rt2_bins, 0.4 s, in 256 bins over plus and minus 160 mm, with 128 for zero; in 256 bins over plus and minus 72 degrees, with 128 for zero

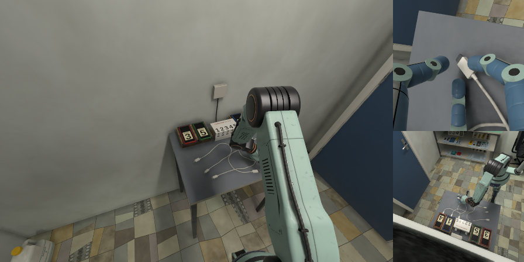R 378 -345 27, -27 -75 -60, 20 57 -80, 26, tips 0 -21 147, 18 10 147, -18 11 147. Base. Camera 50 184 713, 68 -23 -70, -32 -95 0

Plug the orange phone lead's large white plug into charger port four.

0 127 128 125 128 128 128 207 128 128 128 128 128 128 128 128 128 128 128 128
